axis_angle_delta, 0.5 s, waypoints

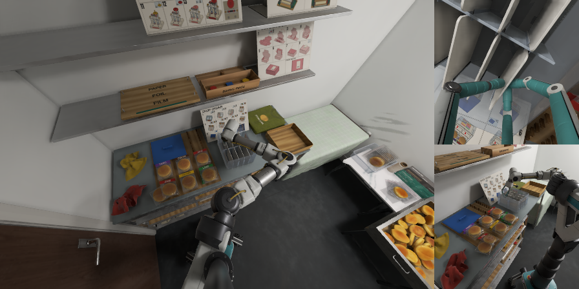R 197 -732 110, 19 -21 -96, 79 61 2, 3, tips 0 -10 199, 6 4 199, -5 4 200. Base. Head -68 56. Camera 3 -78 1094, 21 -51 -83, -93 -37 0

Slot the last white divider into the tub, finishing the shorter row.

position: -0.1 -0.1 7.0; gripper: 2.0; thumb: 0.0 -0.7 0.0; index: 0.8 0.5 0.0; middle: -1.0 0.5 -0.1
base: 0.0 0.0 0.0
head: 0.1 0.0
